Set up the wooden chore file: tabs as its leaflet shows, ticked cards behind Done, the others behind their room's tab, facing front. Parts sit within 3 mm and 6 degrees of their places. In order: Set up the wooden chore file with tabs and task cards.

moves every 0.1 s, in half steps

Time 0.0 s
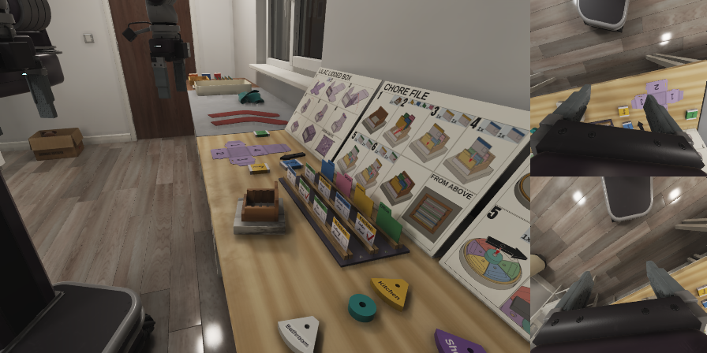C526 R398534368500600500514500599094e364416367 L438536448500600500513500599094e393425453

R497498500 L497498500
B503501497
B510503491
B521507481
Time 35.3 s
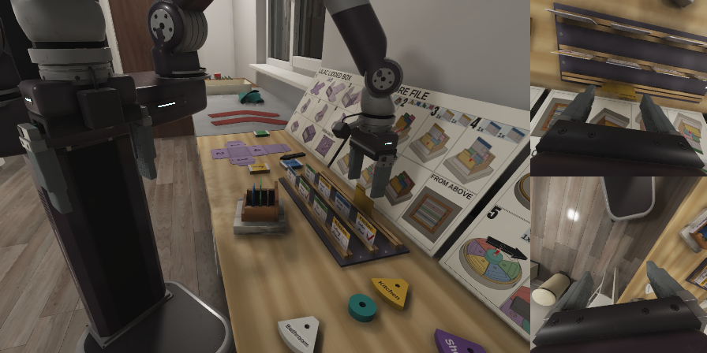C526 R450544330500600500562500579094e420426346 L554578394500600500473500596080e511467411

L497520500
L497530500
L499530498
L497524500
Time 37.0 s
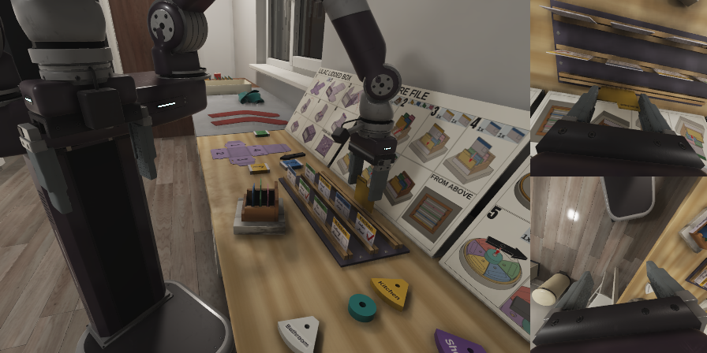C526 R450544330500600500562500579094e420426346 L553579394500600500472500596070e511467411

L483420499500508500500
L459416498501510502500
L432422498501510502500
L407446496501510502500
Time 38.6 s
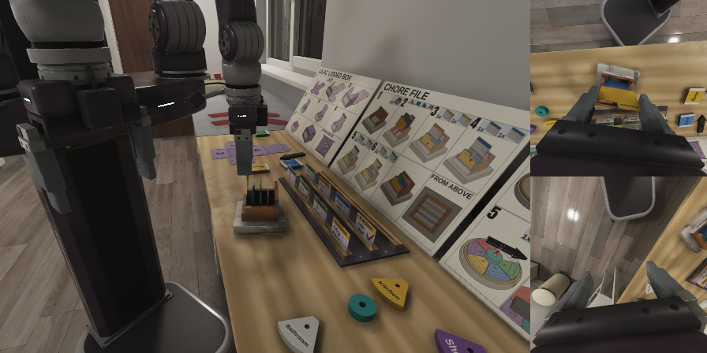C526 R449544330500600500562500579094e420426346 L487564390500600501498499600070e473440407

L492528499498504501500
L496516501
L498510501
L498504501
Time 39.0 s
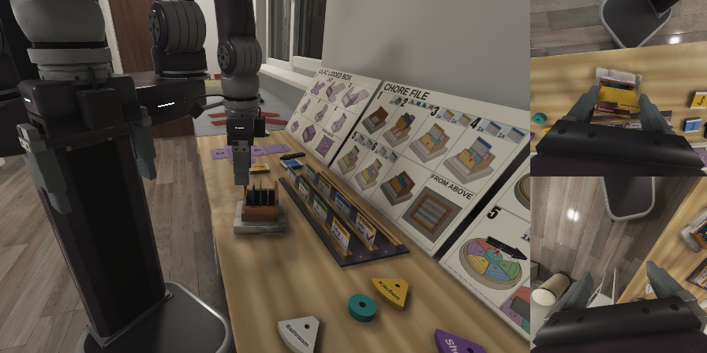C526 R449544330500600500562500579094e420426346 L487568390500600500500500600070e475443404

L498502501
hold
hold
hold
L500508500
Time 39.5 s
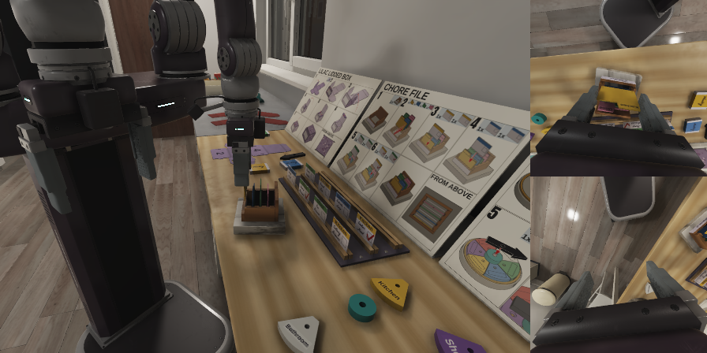C526 R449544330500600500562500579094e420426346 L487569390500600500500500600070e475444404

L500516500
L500516500
L500514500
L500514503
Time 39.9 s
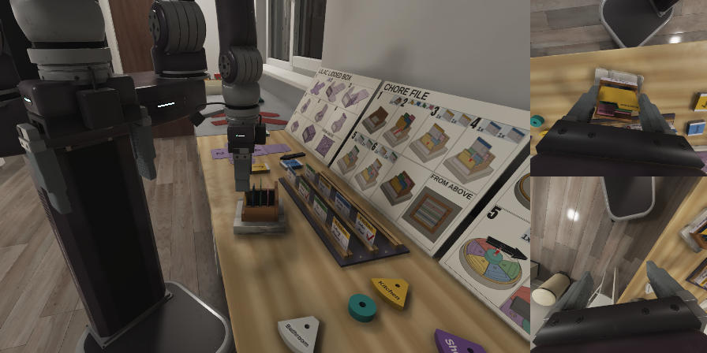C526 R449544330500600500562500579094e420426346 L487572390500600500500500600070e476447402

L500516503
L500520500
L498526501
Re502500499 L498526501e502526493
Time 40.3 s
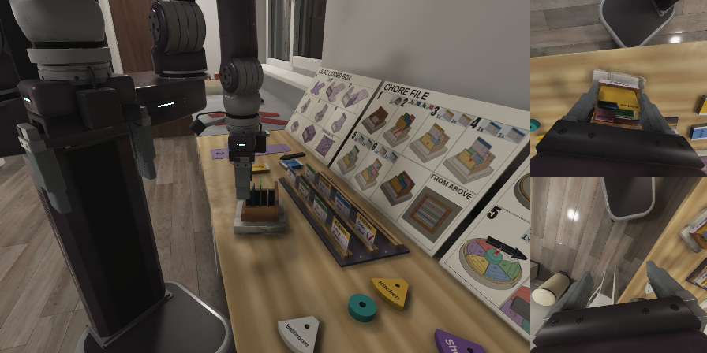C526 R449544330500600500562500579094e420426346 L487577390500600500500500600070e479451400

Re503500497 L497524503e499524498
Re503500497 L497514500e496516501
Re503500497 L498508501e496510501
hold
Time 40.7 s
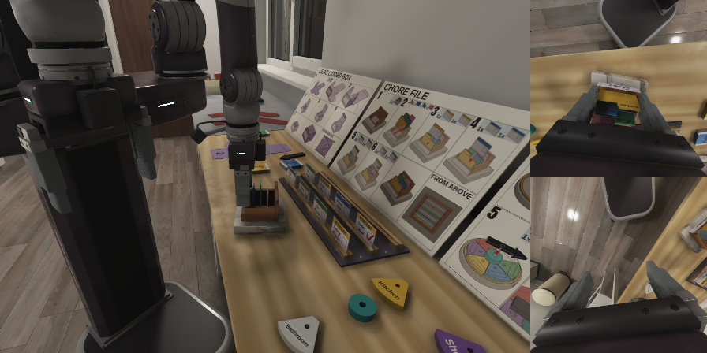C526 R449544330500600500562500579094e420426346 L487581390500600500500500600070e478454400

L498502501
hold
hold
L498502501500500500510
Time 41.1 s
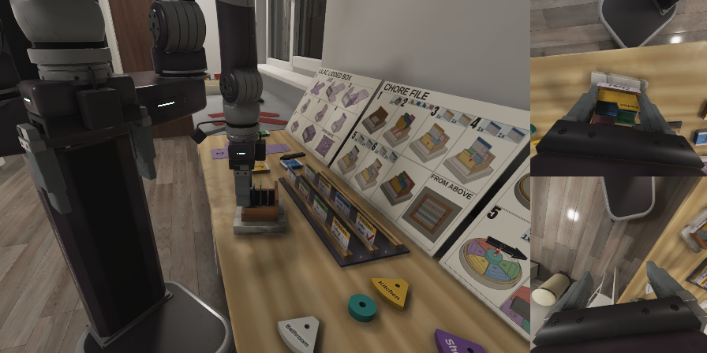C526 R449544330500600500562500579094e421426346 L487581390500600500500500600070e478454400

hold
hold
hold
L498496501
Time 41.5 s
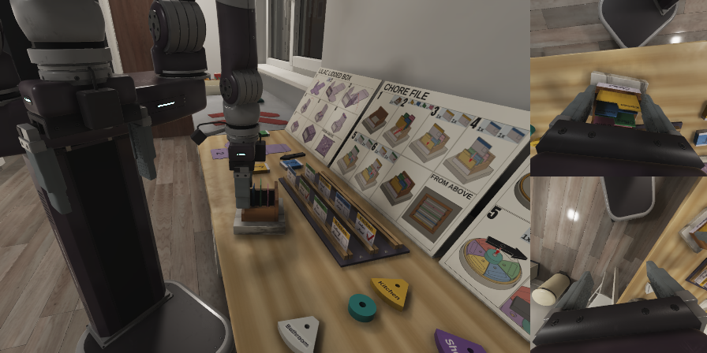C526 R449544330500600500562500579094e420426346 L487581390500600500500500600080e478455400

L498486501
L498472501
L498460501
L500454503500502500500
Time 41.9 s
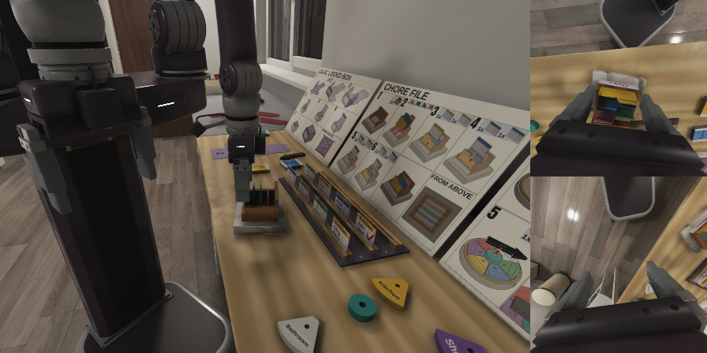C526 R449544330500600500562500579094e420426346 L487576390500600500500500600080e476450402

L512460508502514499500
L529470512502528499500
L547482518500534500500
L561490525500534500460
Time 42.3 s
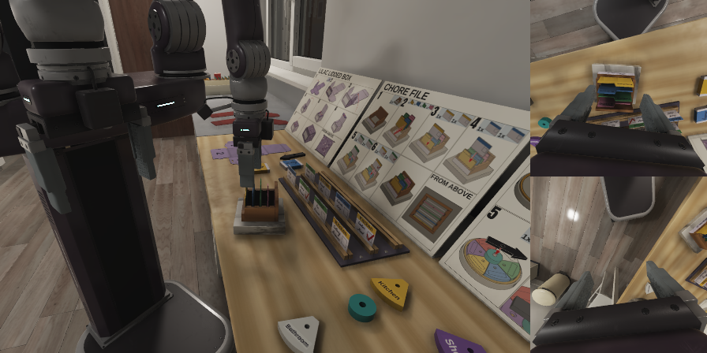C526 R449544330500600500562500579094e420426346 L492570392500600500516500599080e477445407

L569496528500536500460
L569500528502536499460
L569502528502536499468
L567504527502536499500
